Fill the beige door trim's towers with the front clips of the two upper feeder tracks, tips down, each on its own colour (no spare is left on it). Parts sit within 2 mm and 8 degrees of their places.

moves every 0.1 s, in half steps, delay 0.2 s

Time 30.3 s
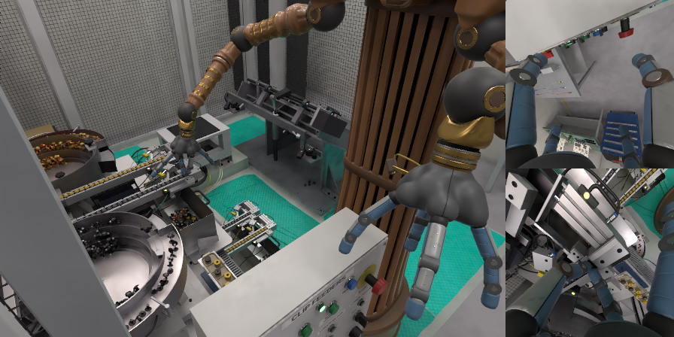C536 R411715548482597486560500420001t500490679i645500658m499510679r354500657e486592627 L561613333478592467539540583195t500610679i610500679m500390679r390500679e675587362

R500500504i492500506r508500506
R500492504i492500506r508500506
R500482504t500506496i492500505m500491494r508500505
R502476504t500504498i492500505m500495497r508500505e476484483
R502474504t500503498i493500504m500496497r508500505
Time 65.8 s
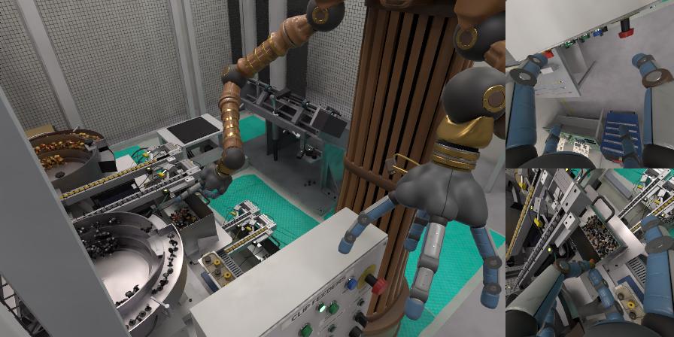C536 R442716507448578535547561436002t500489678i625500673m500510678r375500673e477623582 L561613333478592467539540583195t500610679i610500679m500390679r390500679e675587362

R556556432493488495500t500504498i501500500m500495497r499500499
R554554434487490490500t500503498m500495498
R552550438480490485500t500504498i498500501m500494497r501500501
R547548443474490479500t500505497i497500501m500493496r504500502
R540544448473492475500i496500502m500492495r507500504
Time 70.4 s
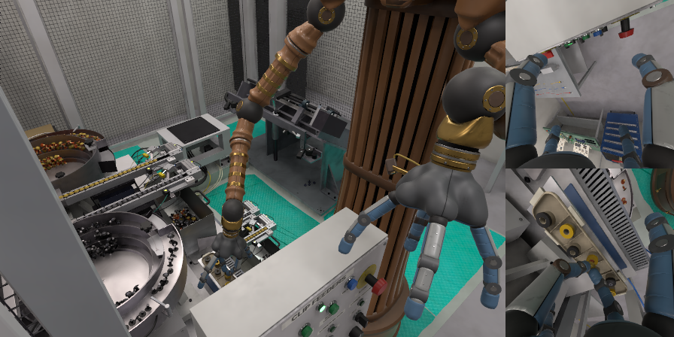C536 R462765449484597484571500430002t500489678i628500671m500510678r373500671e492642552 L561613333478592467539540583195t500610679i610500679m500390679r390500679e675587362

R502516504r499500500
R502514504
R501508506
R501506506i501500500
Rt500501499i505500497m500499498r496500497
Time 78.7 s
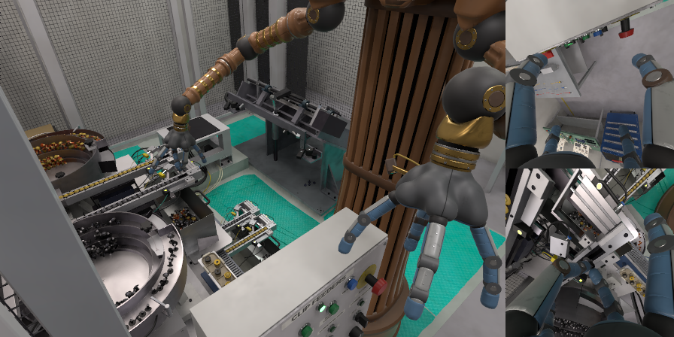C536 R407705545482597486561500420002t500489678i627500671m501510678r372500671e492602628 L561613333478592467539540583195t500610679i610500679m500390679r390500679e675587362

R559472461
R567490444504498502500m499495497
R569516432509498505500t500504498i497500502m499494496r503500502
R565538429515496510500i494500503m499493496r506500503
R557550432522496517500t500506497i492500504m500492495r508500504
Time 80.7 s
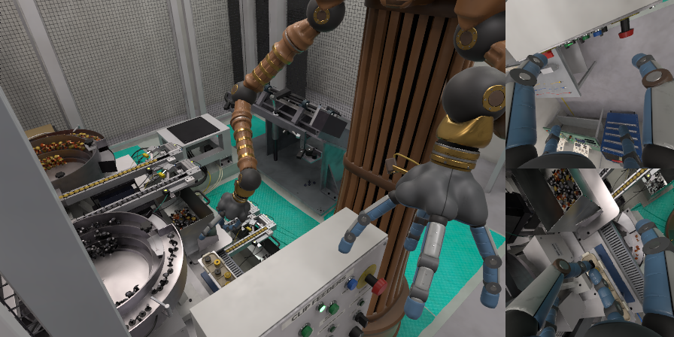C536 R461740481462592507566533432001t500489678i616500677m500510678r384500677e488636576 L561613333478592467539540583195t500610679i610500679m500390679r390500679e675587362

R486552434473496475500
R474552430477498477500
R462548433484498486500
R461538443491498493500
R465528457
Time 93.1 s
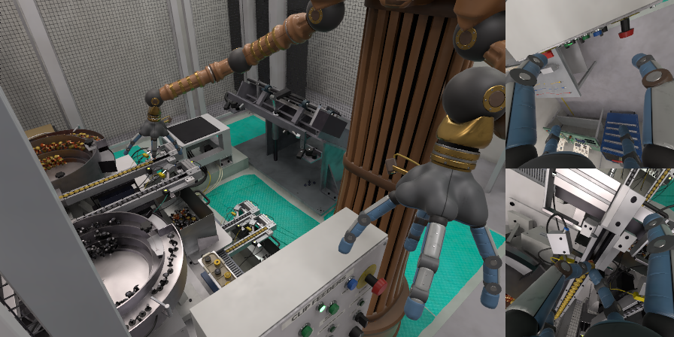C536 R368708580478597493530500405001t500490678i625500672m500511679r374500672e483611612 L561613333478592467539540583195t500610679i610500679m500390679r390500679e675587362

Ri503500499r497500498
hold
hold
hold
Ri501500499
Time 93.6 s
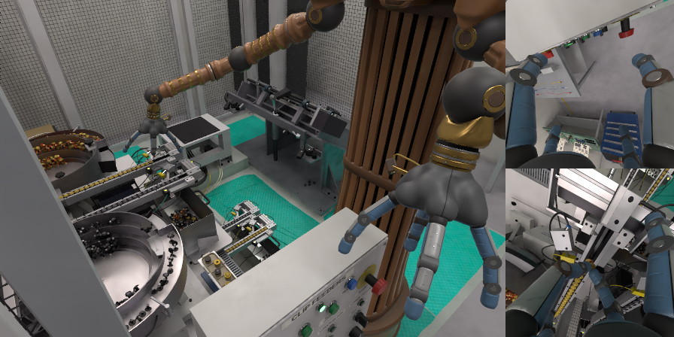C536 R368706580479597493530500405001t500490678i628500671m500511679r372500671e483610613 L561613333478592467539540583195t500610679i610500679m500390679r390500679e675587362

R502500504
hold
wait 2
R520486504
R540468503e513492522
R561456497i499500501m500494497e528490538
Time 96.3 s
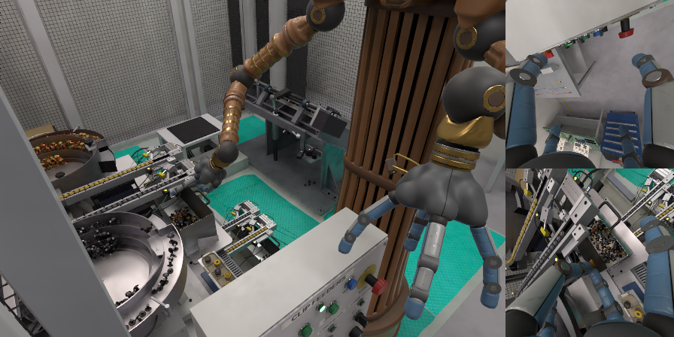C536 R434713517448578535546560435001t500490678i623500673m500511679r377500674e484624596 L561613333478592467539540583195t500610679i610500679m500390679r390500679e675587362

R550562439485488490500i501500500m500493496
R547558445478488483500t500504498i498500501m500492496r501500501
R542554451474490479500t500505497i495500503m500491495r505500503
R536550454473492477500t500506496i493500504m500490494r507500504
R530546455471492474500t500507496i493500504m500489493r507500503
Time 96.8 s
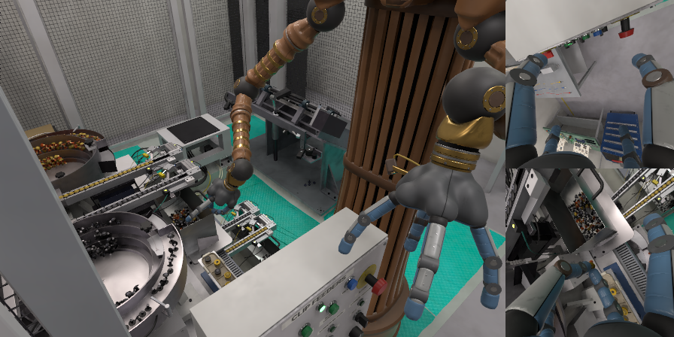C536 R448730499452585520558548434001t500490678i625500672m500511679r374500672e488633586 L561613333478592467539540583195t500610679i610500679m500390679r390500679e675587362

R523546456471494474500m500488493r506500503
R516548454471494474500i496500502
R505554444473494475500t500508496
R494560435475496477500
R482560433480498483500
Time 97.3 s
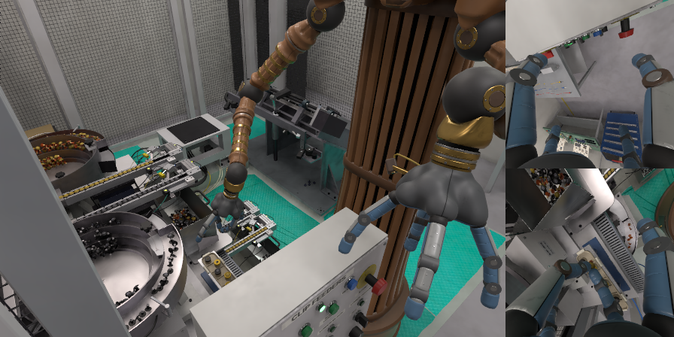C536 R456744484473596496569516430001t500490678i617500677m500511679r383500677e493637586 L561613333478592467539540583195t500610679i610500679m500390679r390500679e675587362

R473554436487498490500
R474540451493498495500
R478528465
R486512484
R494502499
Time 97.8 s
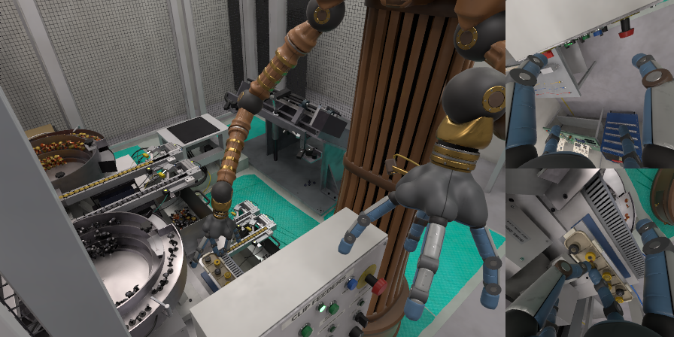C536 R451759466485598484572500430001t500490679i616500677m500511679r383500677e492641570 L561613333478592467539540583195t500610679i610500679m500390679r390500679e675587362

Rt500506496i499500500m500490494r501500500
Rt500504498i501500499m500494497r499500500
Rt500503498i506500497m500495497r495500497
Ri508500496r492500496
R500500504i508500496r492500496
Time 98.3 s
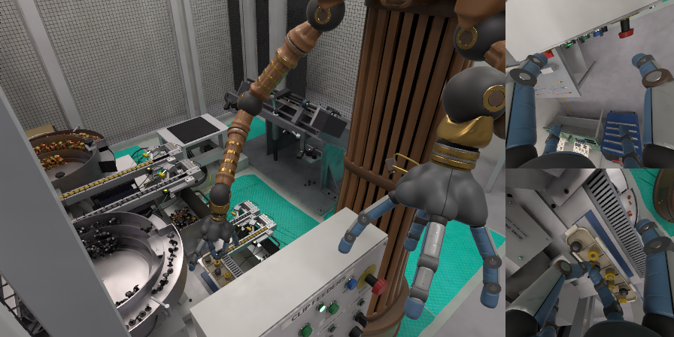C536 R450760465484597483572500430001t500490678i616500677m500511679r383500677e492642567 L561613333478592467539540583195t500610679i610500679m500390679r390500679e675587362

Ri506500497r494500497
hold
Ri503500498r497500498
R500500504
hold
R501500506
R503502508
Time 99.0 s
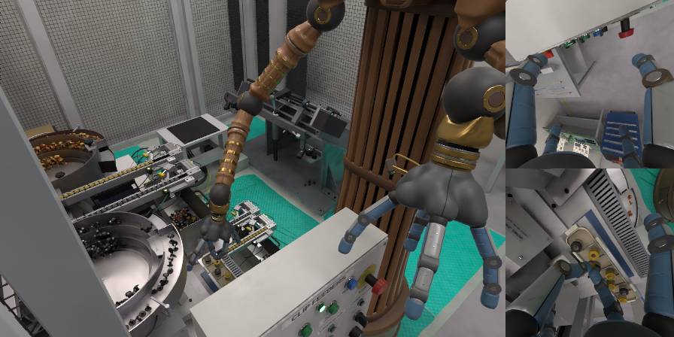C536 R450760464484597483572500430001t500490678i627500671m500511679r373500671e492642567 L561613333478592467539540583195t500610679i610500679m500390679r390500679e675587362

R503504508
R503506508
R501508506
R502508504
R502508504
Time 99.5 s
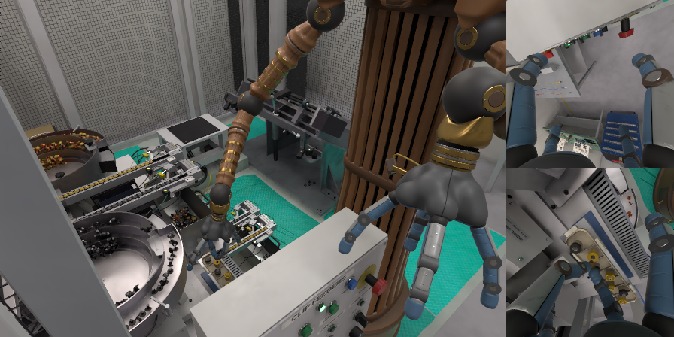C536 R450760465484597483572500430001t500490678i628500671m500511679r372500671e493642567 L561613333478592467539540583195t500610679i610500679m500390679r390500679e675587362

R502508504
R502506504
R502504504
R502504504
R502504504
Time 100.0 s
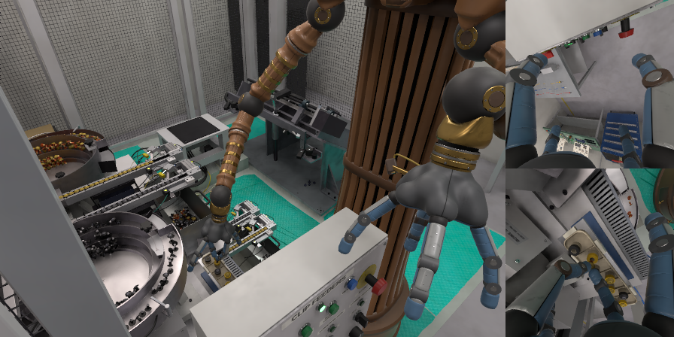C536 R450762465484597483572500430001t500490678i628500671m500511679r372500671e493643566 L561613333478592467539540583195t500610679i610500679m500390679r390500679e675587362

R500504504
R499506506
R501508506
R502508504
R502506504
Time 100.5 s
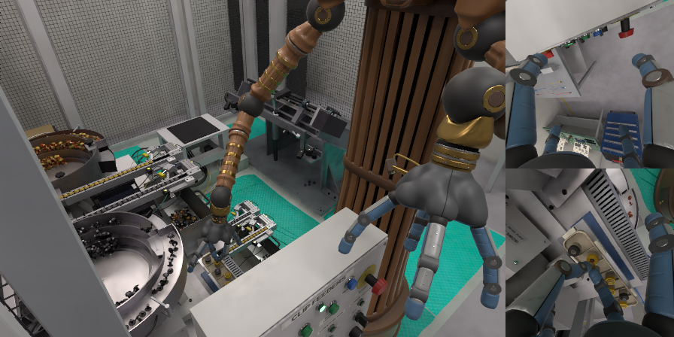C536 R450763465484597483572500430001t500490678i628500671m500511679r372500671e493643566 L561613333478592467539540583195t500610679i610500679m500390679r390500679e675587362

hold
hold
R500500504
hold
R500504504
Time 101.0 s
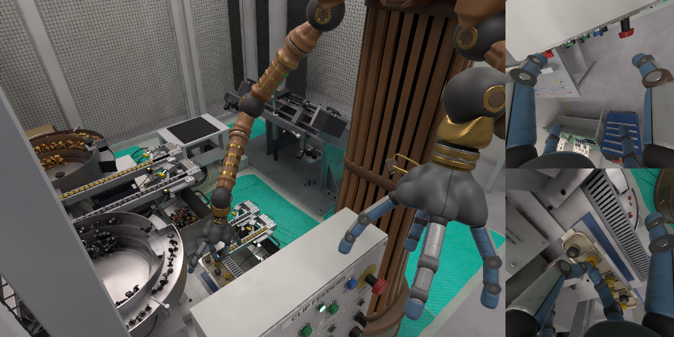C536 R450764465484597483572500430001t500490678i628500671m500511679r372500671e494643565 L561613333478592467539540583195t500610679i610500679m500390679r390500679e675587362

R502512504
R502516504
R500516504
R500512504
hold
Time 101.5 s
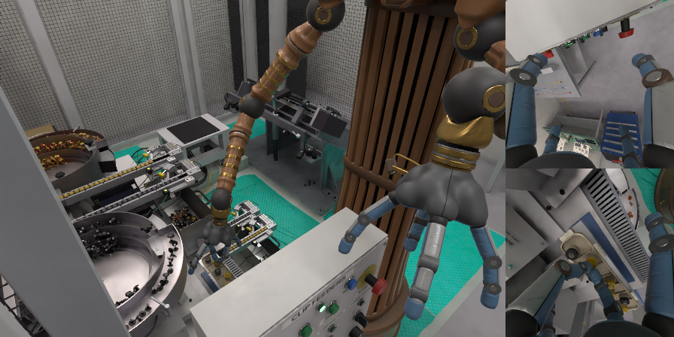C536 R450767465484597483572500430001t500490678i628500671m500511679r372500671e494644563 L561613333478592467539540583195t500610679i610500679m500390679r390500679e675587362

R501506506t500502499i502500499m500496498r498500499
Rt500499500i509500494m500499499r491500494
Rt500495500i513500491m500504500r486500490
Rt500494501i513500490m500505501r486500489
Rt500493501i510500492m500506501r490500492
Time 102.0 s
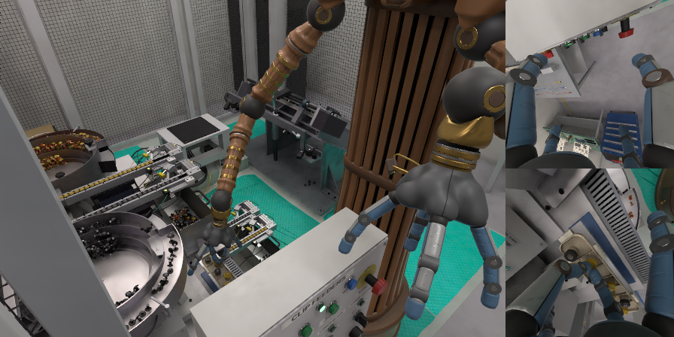C536 R450768465484597483572500430002t500490678i633500667m500511678r367500667e494644563 L561613333478592467539540583195t500610679i610500679m500390679r390500679e675587362

Rt500493502m501506502
R501492506t500496501m501506502
R503470506t500500501m501507503
R512450520t500501500m500502501
R527438542500502500500m500499500e489486541
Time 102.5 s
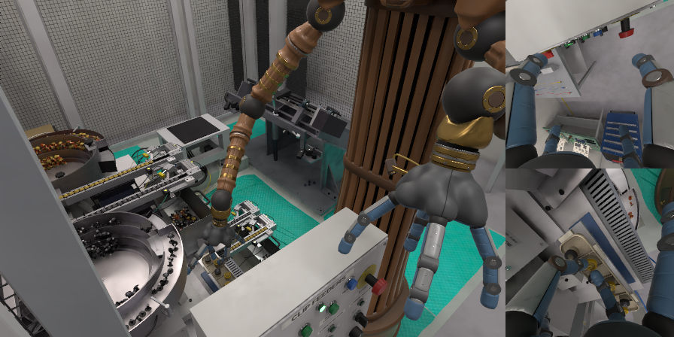C536 R450765466484597483572500430016t500482679i645500658m500518679r354500657e494643565 L561613333478592467539540583195t500610679i610500679m500390679r390500679e675587362

R535434563502504502500
R533434576502506504500
R519434581503510510500
R496436580506514519500
R481440572507516527500
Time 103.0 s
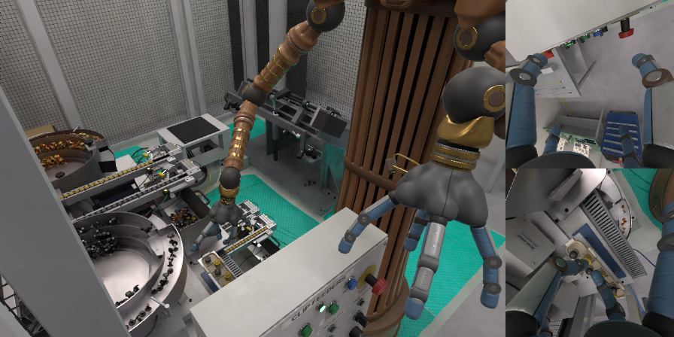C536 R457748479480597484569502427014t500483679i645500658m500517679r354500657e496641585 L561613333477592467539540583195t500610679i610500679m500390679r390500679e675587362

R472446565508516531500
R467450560510518531500
R463452558512518532500
R459450557513520530500
R454446563513522528500
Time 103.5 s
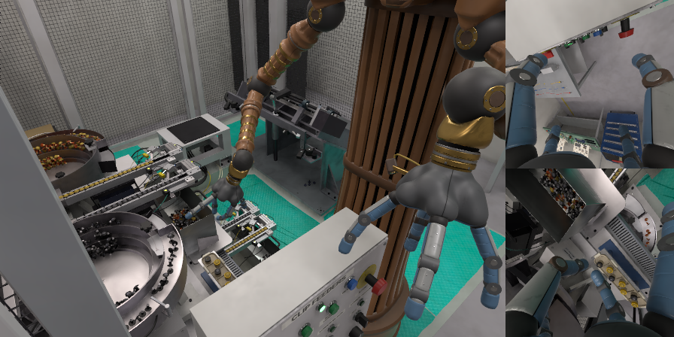C536 R449730499451587497551526418014t500483679i645500658m500517679r354500657e502637602 L561613333478592467539540583195t500610679i610500679m500390679r390500679e675587362

R450442566510520519500e497500496
R447438570502518504500
R445436574493518487500
R443436572489516476500
R444442568485512472500
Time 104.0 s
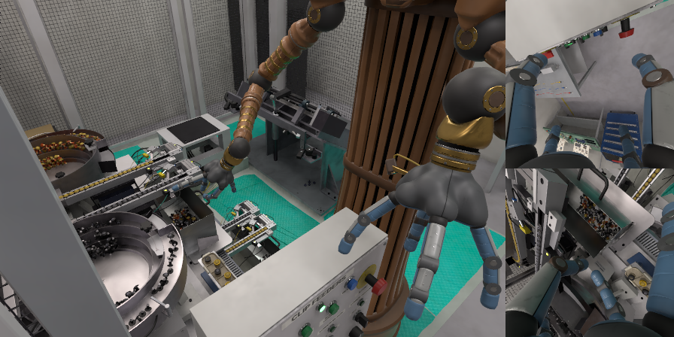C536 R437715515443581510534535413014t500483679i645500658m500517679r354500657e504634608 L561613333478592467539540583195t500610679i610500679m500390679r390500679e675587362

R444446566481510470500
R438456567480508469500
R423470567479506471500
R416492558483504476500
R416522542486504484500
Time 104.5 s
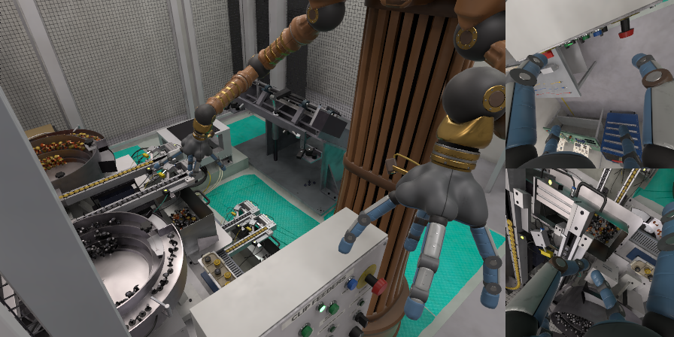C536 R421701533468595501531511406014t500483679i645500658m500517679r354500657e503622622 L561613333478592467539540583195t500610679i610500679m500390679r390500679e675587362

R426540525491502491500
R448542514
R471530507
R489514505
hold
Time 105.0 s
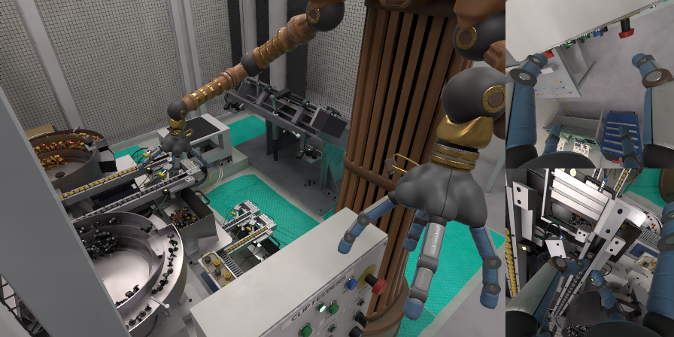C536 R403707540480598493530499405014t500483679i645500658m500517679r354500657e495618618 L561613333478592467539540583195t500610679i610500679m500390679r390500679e675587362

hold
R502504504
hold
hold
R502504502
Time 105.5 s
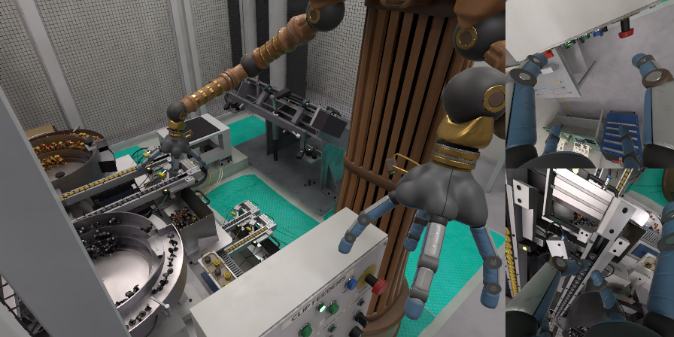C536 R402708540479597493530500405014t500483679i645500658m500517679r354500657e495618617 L561613333478592467539540583195t500610679i610500679m500390679r390500679e675587362

hold
R502504504
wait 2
R503514506
R505526509
R505532509
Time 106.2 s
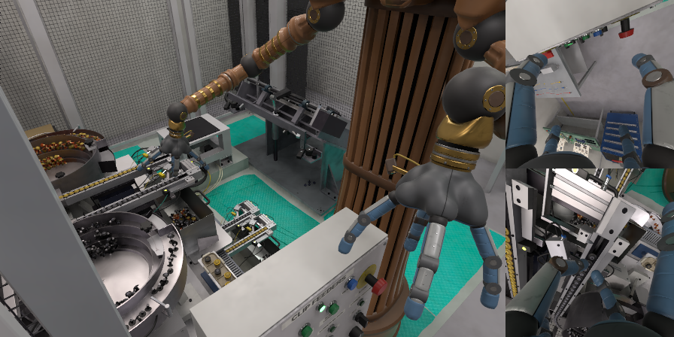C536 R402709541479597493530500405014t500483679i645500658m500517679r354500657e495619617 L561613333478592467539540583195t500610679i610500679m500390679r390500679e675587362

R503528506
R502522504
R500518504
hold
Rt500502500m500498500
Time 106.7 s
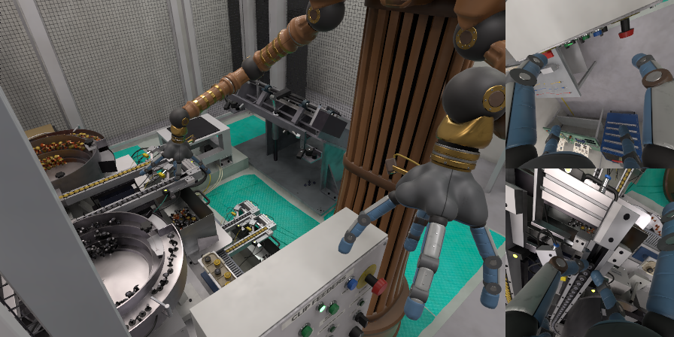C536 R403715541478597493530500405013t500484678i645500658m500516679r354500657e496621616 L561613333478592467539540583195t500610679i610500679m500390679r390500679e675587362

Rt500504500m500496500
Rm500496500
R502510502t500504501m500496501
Rt500503501m501496501
Rm501498501
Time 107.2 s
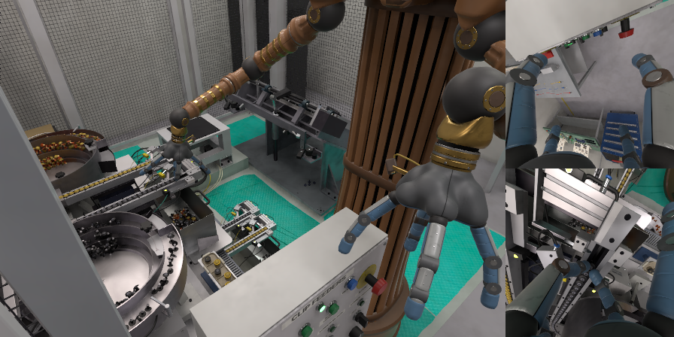C536 R403715541478597493530500405004t500488678i645500658m499512678r354500657e496621616 L561613333478592467539540583195t500610679i610500679m500390679r390500679e675587362

Rt500502498i499500501m501497497r501500501
Rt500504496i495500504m501494495r506500505
Ri493500506r507500506
R502504502i492500506m501492495r508500506
R502496502t500505497i492500506m501491495r508500506
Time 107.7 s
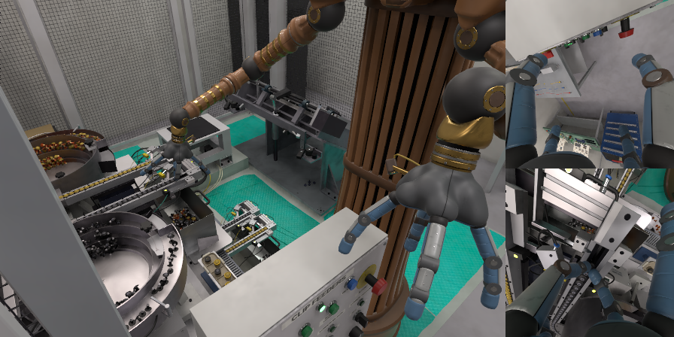C536 R403715541478597493530500405001t500490678i643500660m499511678r357500660e496621616 L561613333478592467539540583195t500610679i610500679m500390679r390500679e675587362

R500486504t500506497i492500506m501490494r508500506
R500478504t500504498i492500505m501493496r508500505
R502476504t500502499i492500505m501496498r508500505
R502472504i493500504r506500504
R500472504i497500502r503500502
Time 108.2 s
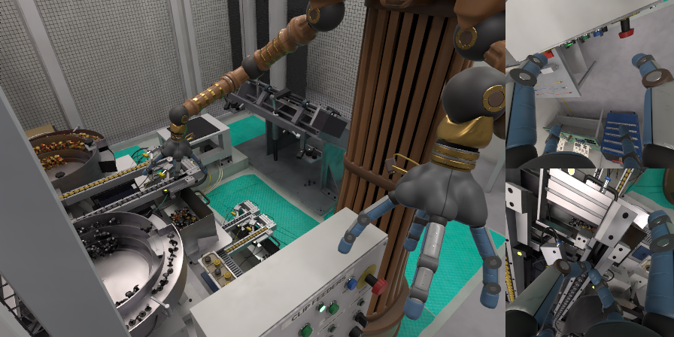C536 R403711541478597493530500405002t500489678i629500670m500510678r371500670e496620617 L561613333478592467539540583195t500610679i610500679m500390679r390500679e675587362

R500478504i500500501r501500500
R502488502
Ri501500499r498500499
hold
hold
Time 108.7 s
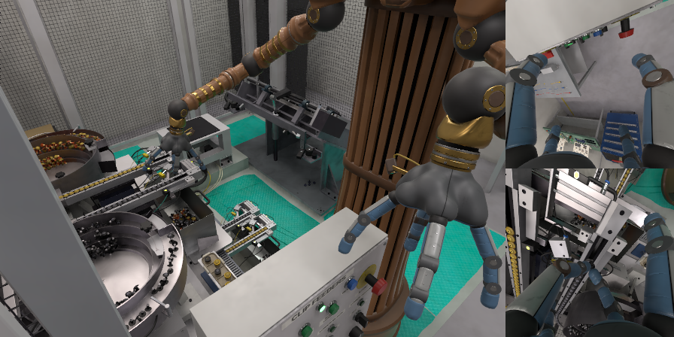C536 R403705541478597493530500405002t500489678i627500672m500510678r374500671e496618619 L561613333478592467539540583195t500610679i610500679m500390679r390500679e675587362

R518486500
R541470495
R564470484m500495497
R580484469500496500500t500504498i499500501m500494497r502500501
R580512451506492501500i496500503m500493496r504500502
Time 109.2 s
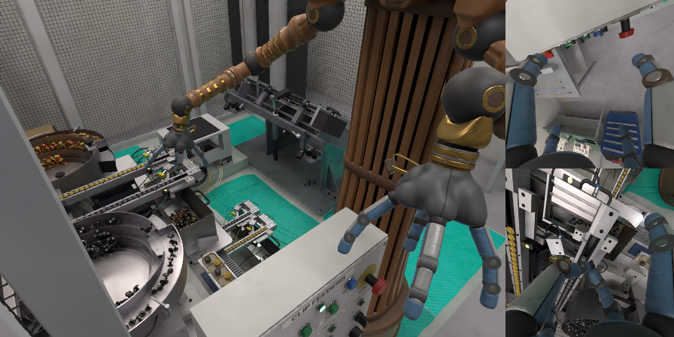C536 R411700539478597493530500405002t500489678i627500671m500510678r372500671e500618622 L561613333478592467539540583195t500610679i610500679m500390679r390500679e675587362

R572540440516488504500t500505497i493500504m500492495r506500503
R560556439523486509500t500506496i493500504m500490494r507500504
R549558443529486512500t500505497i495500503m500492495r507500504
R543556447531486512500i496500502m500493496
R538554452531486514500m500492495r503500501
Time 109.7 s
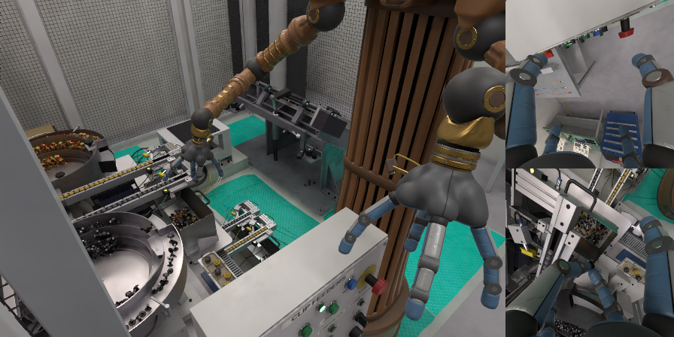C536 R428708525473596504538514409001t500489678i621500675m500510678r379500675e500623618 L561613333478592467539540583195t500610679i610500679m500390679r390500679e675587362

R538552454530486516500t500506497m500491495r502500501
R540552454530486516500t500507496i498500501m500489494
R542556453526486515500r501500500
R542558449519484512500
R540558450500482502500i499500500r501500500
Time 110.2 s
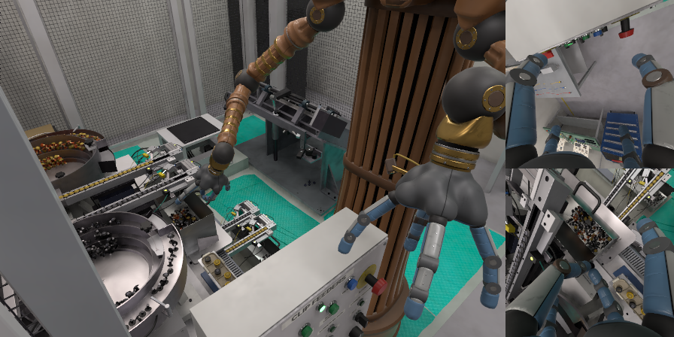C536 R438722511458587526546545423001t500489678i617500677m500510678r383500677e490629597 L561613333478592467539540583195t500610679i610500679m500390679r390500679e675587362

R537554456481484488500
R529550461474486481500
R521548462470486478500
R513550455471488476500
R504550450471488474500
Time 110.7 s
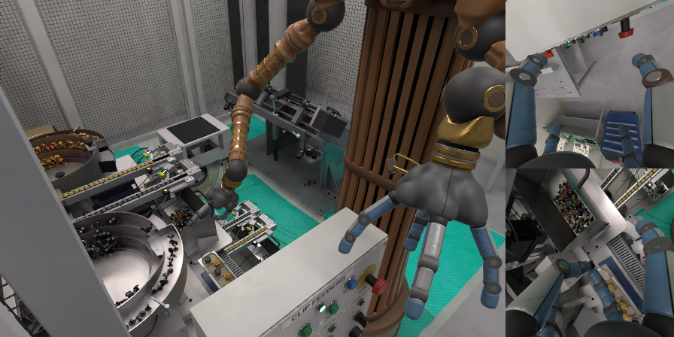C536 R448737497460591513559536428001t500489678i615500677m500510678r384500677e491635587 L561613333478592467539540583195t500610679i610500679m500390679r390500679e675587362

R491554442471490474500
R477556437473490477500
R464552433480492483500
R455544436485496490500
R460534447
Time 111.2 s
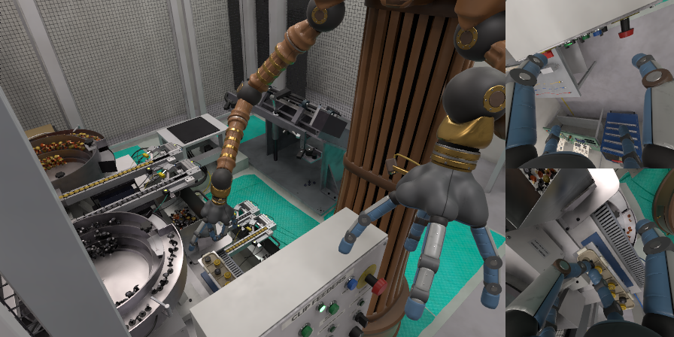C536 R447753480481598488571505429001t500489678i616500677m500510678r384500677e491637582 L561613333478592467539540583195t500610679i610500679m500390679r390500679e675587362

R470522464
R484510484
hold
Rt500506497m500491495
Rt500503498i501500499m500495497r499500500
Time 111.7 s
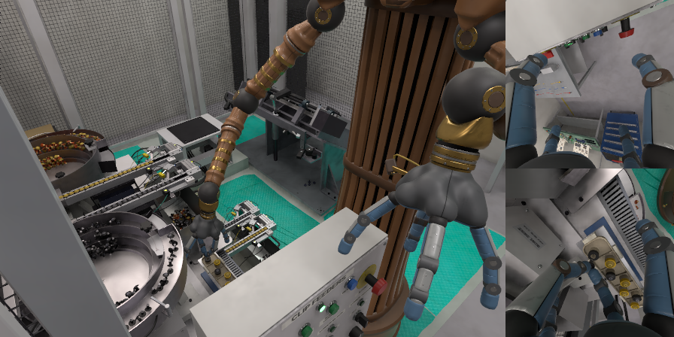C536 R439760469484597484571500430001t500489678i616500677m500510678r384500677e488638566 L561613333478592467539540583195t500610679i610500679m500390679r390500679e675587362

R500500502t500502499i506500497m500496498r494500497
Ri509500496r492500496
R502500504i509500496r492500496
R503502508i506500497r493500497
R505504511
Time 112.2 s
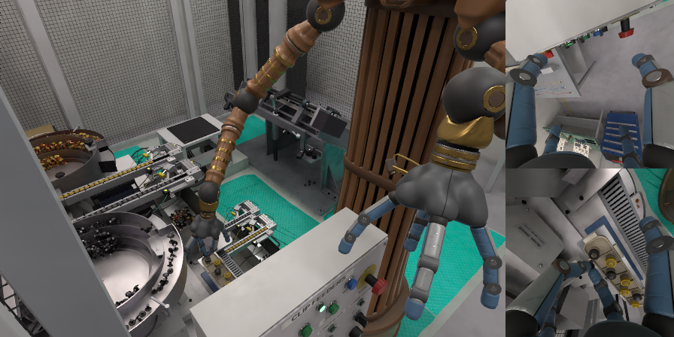C536 R439760469484597483571500430001t500489678i622500674m500510678r378500674e488638566 L561613333478592467539540583195t500610679i610500679m500390679r390500679e675587362

R503506508
R501508506i502500499r499500499
R502508504
R502508504
R502508504
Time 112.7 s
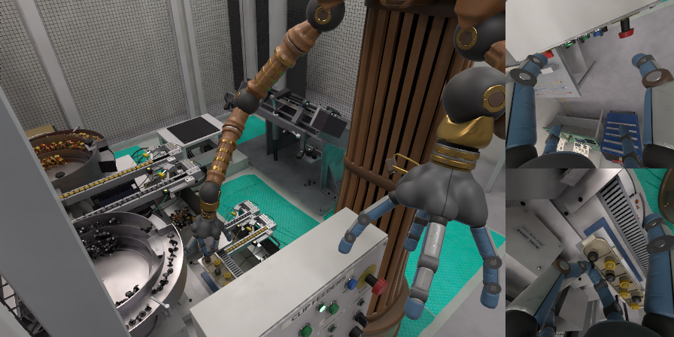C536 R440761470484597483571500430001t500489678i627500671m500510678r373500671e489639567 L561613333478592467539540583195t500610679i610500679m500390679r390500679e675587362

hold
R500504504
R500504504
R502504504
R502504504
